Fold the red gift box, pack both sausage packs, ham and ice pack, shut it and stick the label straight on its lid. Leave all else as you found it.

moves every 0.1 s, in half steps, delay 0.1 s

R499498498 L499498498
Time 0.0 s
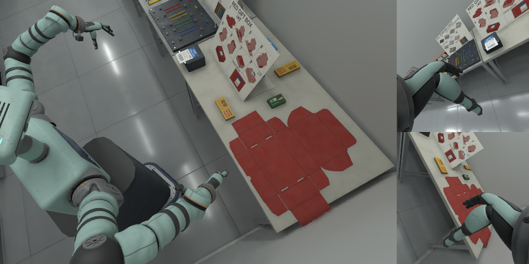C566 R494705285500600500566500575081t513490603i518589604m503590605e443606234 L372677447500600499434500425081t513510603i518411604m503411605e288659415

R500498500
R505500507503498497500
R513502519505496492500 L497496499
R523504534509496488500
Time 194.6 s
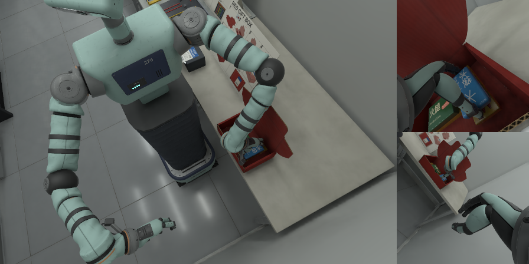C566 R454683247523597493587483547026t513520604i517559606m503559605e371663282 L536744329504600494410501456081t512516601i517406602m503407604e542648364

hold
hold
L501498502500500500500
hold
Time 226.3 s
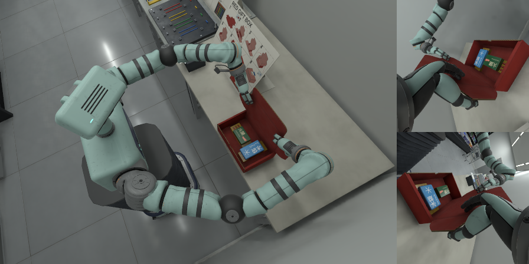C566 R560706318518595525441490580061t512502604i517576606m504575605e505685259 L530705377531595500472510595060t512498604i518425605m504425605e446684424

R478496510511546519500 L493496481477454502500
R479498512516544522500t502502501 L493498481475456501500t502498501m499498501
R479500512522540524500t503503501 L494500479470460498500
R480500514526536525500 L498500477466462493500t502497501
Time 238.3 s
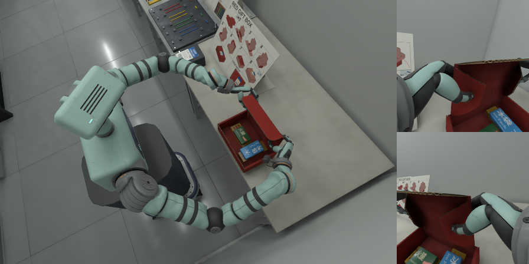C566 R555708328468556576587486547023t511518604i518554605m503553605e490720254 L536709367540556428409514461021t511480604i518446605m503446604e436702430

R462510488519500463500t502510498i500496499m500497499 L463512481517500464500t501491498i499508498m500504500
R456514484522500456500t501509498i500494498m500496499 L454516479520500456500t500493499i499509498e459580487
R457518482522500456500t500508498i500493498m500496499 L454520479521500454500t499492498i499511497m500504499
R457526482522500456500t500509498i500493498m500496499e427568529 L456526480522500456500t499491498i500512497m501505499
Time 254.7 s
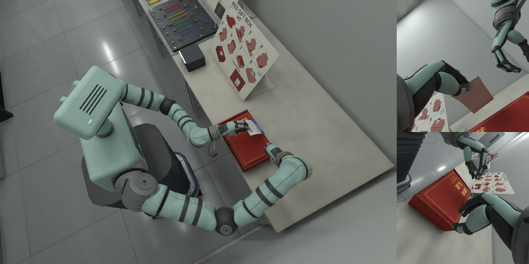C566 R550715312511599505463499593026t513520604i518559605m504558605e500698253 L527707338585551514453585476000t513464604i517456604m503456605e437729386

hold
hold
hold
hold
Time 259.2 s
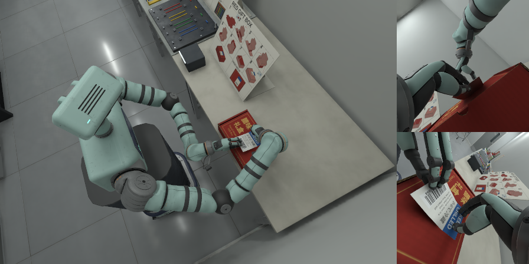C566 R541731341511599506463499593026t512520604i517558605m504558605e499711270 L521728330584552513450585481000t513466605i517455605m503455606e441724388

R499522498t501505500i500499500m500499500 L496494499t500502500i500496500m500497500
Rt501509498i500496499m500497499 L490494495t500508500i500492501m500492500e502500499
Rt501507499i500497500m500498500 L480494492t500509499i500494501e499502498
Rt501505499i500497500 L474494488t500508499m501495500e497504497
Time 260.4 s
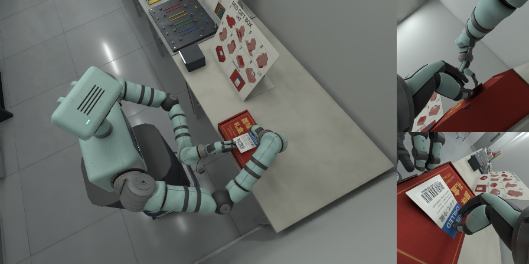C566 R541731340511599506463499593021t513523603i517556604m504557605e499711270 L513727326584552513450585481017t513476605i518447605m504446605e441724387

Rt500505500i500499500 L501498502
Rt500503500 L503500503
Rt500501500i501500500m500501500
hold
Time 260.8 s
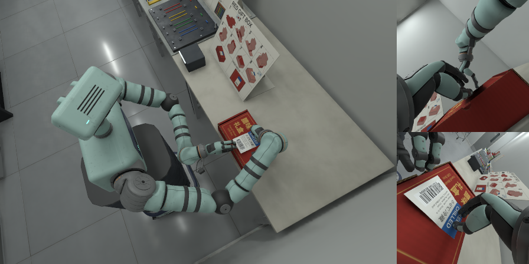C566 R541731340511599506463499593021t513523604i517556604m504557605e499711270 L513727326584552513450585481016t513475604i518447605m504446605e441724388

Rt499499500i500501500
Ri500501501
hold
R499520498t499499501m500501500 L494496519499496503500
R492518496t499498501i500503501m500502500 L481492554501492508500e485510540
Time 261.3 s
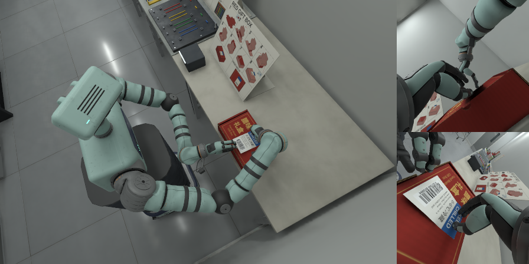C566 R541731340511599506463499593022t513522603i517556604m504558605e499711270 L513727327584552514450585481016t513475604i518447605m504446605e441724388

R485514493t500496501i501505501m500503501 L471488579500490511500e477514559
R482512492t501495501 L466488587500488513500e471516562
R477510489t503494501i501507501m500502500 L466488587502486512500e470516558
R472510487t504494501i501507501 L467488584502488512500e467514557
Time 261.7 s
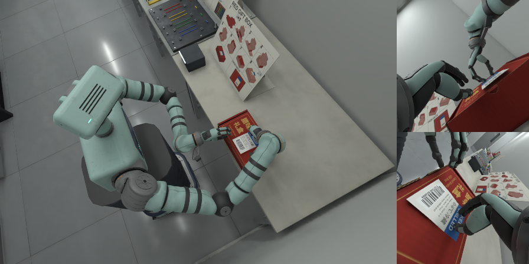C566 R538731339511599506463499593026t510520604i517557604m504560605e498713266 L507725346577560521444580477016t513475604i518447605m504446605e435728402

R471508485i502507501 L467490584502488512500e465512555
R471508485t505496501 L468490586500486513500e464508552
R469510486i502504501 L468490588500486513500e464506552
R467510484 L468490588502486512500e461504550
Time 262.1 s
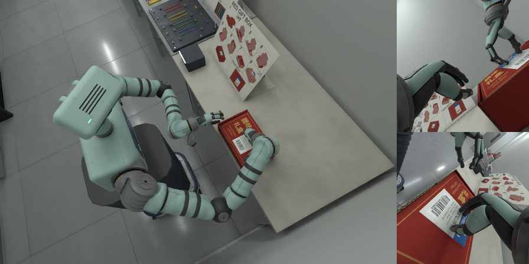C566 R533731337511599506463499593033t511516604i518562605m504561605e497714262 L500724363570566527440575473016t513475604i518447605m504446605e429730411

R469510484t505500500i501502501 L475492567501490508500
R469510484t503504500i500499500m500499500 L488494532
R471510485t502509499i500496500m500498500
R476510486t501513498i500493499m500497499
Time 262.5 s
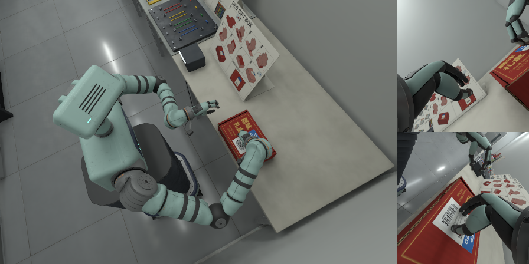C566 R526732334511599506463499593030t512518604i517562605m504560605e494716256 L496723374565569530437572470016t513475604i518447605m504446605e422730419

R481510490m500497499
R486510492t501504500m500499500
R493494494t500497500i501498500m500501500
R498464494498502501500t500495501i501501501
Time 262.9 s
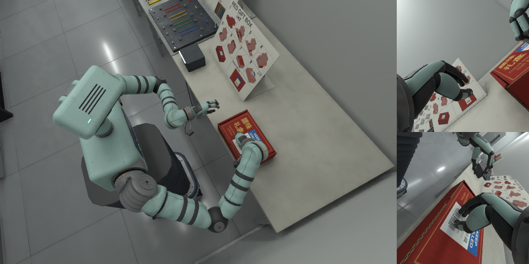C566 R523732332511599506463498593018t512528603i517557604m504558604e493717254 L496723374565569531438572470016t513475604i518447605m504446605e422730419

R507442485504508501500t500491501i500504501m500503501
R521444469512518504500e500486477
R532456452518528508500e486502467
R542466440522538509500
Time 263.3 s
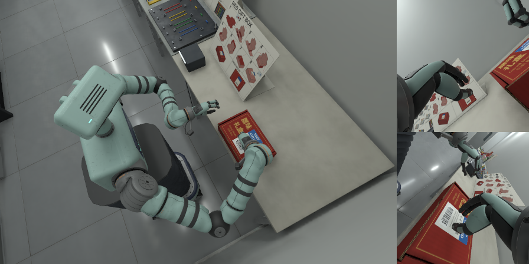C566 R527722327509599511472492596029t512519604i518560605m504561605e494712250 L496723374565569531437572470016t513475604i518447605m504446605e423731419

R547472436525542510500
R548474433525542510500
R548474433525540510500
R549472435525542510500e471516474
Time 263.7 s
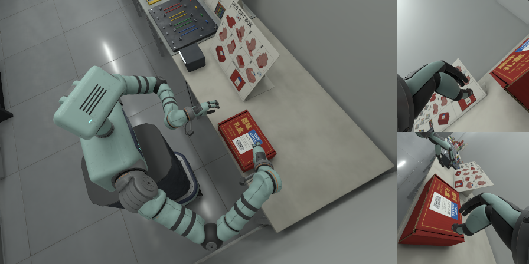C566 R537716313507596527504473596030t512518604i518561605m504561605e488714240 L497723374565569531437572470016t513475604i518447605m504446605e423731419

R535478451519532506500
R513490478509514501500
hold
hold
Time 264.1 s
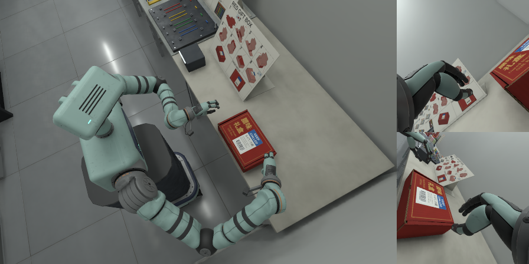C566 R544713305509592537522462590030t512518604i518561605m504561605e483717236 L496723374565569531438572470016t513475604i518447605m504446605e422730419

R497498503498500501500
hold
L496496499
L494496500
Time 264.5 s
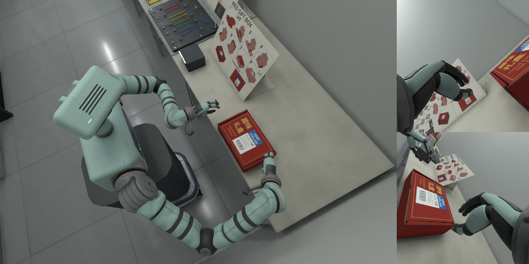C566 R544713305509593536523463590030t512518604i518561605m504561605e483717236 L497723374565569531437572470016t513475604i518447605m504446605e422730419

hold
R498496501 L496498501
hold
hold
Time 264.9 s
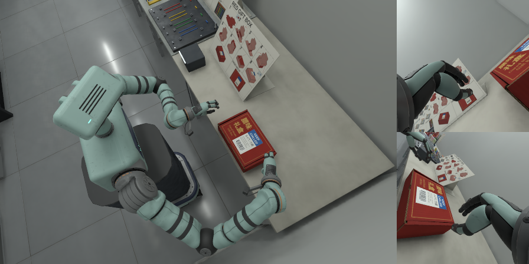C566 R544713305509593536523463590030t512518604i518561605m504561605e483716236 L496723374565569531437572470016t513475604i518447605m504446605e422731419

hold
hold
hold
hold
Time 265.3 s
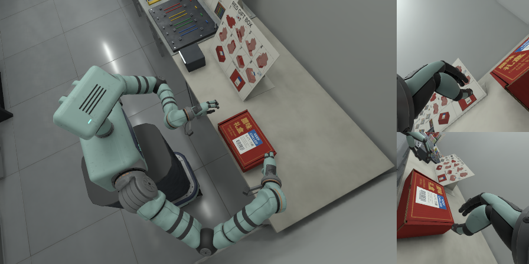C566 R544713305509593536523463590030t512518604i518561605m504561605e483716236 L496723374565569531437572470016t513475604i518447605m504446605e422731419

done
